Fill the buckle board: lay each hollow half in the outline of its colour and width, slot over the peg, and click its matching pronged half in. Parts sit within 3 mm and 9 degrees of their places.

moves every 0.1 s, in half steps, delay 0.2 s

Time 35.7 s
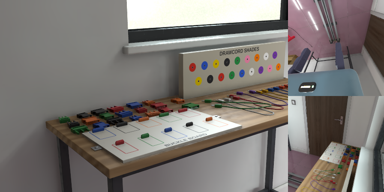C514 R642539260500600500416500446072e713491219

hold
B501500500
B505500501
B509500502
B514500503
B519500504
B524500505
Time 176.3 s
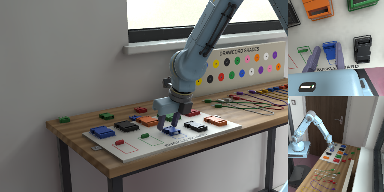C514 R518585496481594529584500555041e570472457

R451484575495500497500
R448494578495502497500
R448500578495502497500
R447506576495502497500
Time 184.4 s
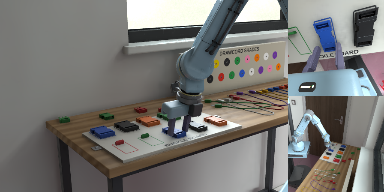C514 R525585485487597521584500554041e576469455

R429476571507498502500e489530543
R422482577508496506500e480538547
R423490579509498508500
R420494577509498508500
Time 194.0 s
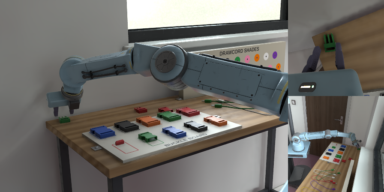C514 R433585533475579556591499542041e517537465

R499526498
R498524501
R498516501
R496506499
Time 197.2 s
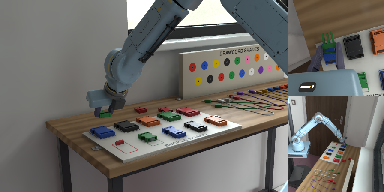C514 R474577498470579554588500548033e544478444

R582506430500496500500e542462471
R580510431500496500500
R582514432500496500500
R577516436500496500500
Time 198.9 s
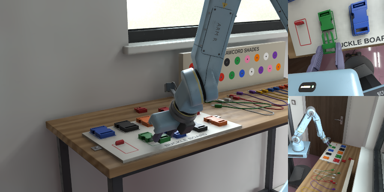C514 R512585467467579552584499554033e557467437

R493514506
R493506510
R490502517
R488500522
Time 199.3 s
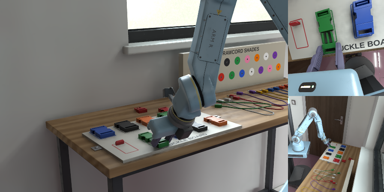C514 R510588469467579552584499554033e554470440

R486500523
R485500521
R488500516
R491500513
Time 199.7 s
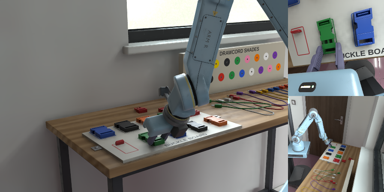C514 R508588473467579552584499554033e554471442

R496500507500500500500
R496500507
hold
hold
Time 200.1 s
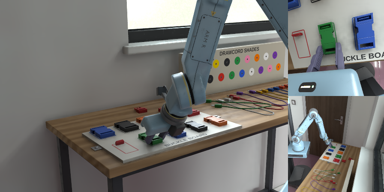C514 R507588474467580551584499555033e554471442

R499500502
R503500497
hold
hold
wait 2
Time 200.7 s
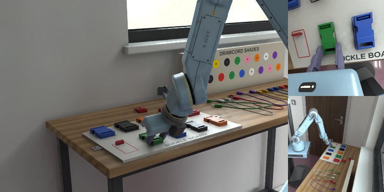C514 R507588474467579552584499554033e554471442

R498500501500500500510
R498500501500500500508
hold
hold
R501496502
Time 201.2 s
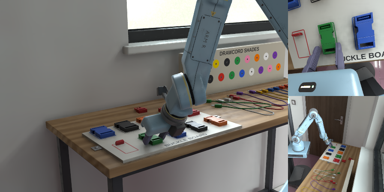C514 R507588474467579552584499554041e554471442

R501484502
R505470509
R508466541
R512468576498500499500
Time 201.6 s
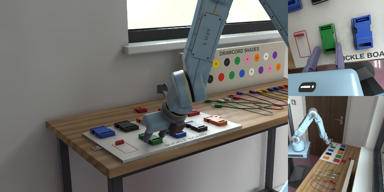C514 R507584475467579552584499554041e556469440

R514476598495500497500
R514482606495502497500
R513492611495502497500
R513496609497500497500
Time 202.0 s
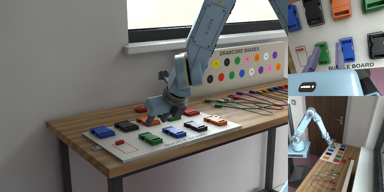C514 R510579494469581550584500554041e562468443

R515498608497500497500
R514500606495502497500
R515504608495502497500
R512506607
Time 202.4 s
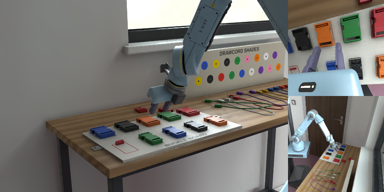C514 R514578518471583547585499553041e557473450

R515508608498502499500
R514510606495502497500
R512514599495500497500
R511518588497500497500
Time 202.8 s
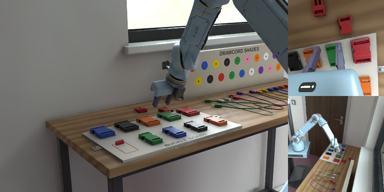C514 R516580539473585545585499553041e552480456

R511518566498502499500
R502516537
R503508516500500500500
hold
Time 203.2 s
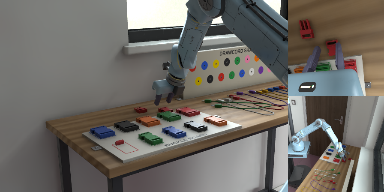C514 R518584556475587543585499552041e546493468

hold
hold
R498510501
R498520501
R500526500
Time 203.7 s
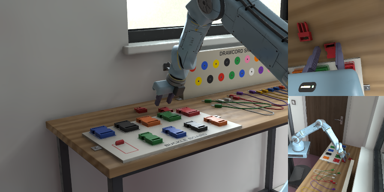C514 R519584556475587543585499552041e546494469

R499522498
R498514499
R496508499
R498502499
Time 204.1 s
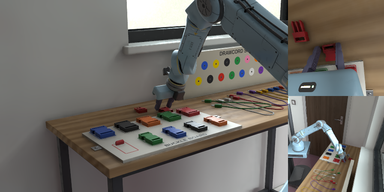C514 R518589556475587543585499553041e546496470

hold
R499500498500500500482
hold
hold
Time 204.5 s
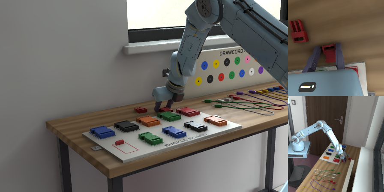C514 R518590556475587543585499552041e546496470

hold
hold
hold
hold
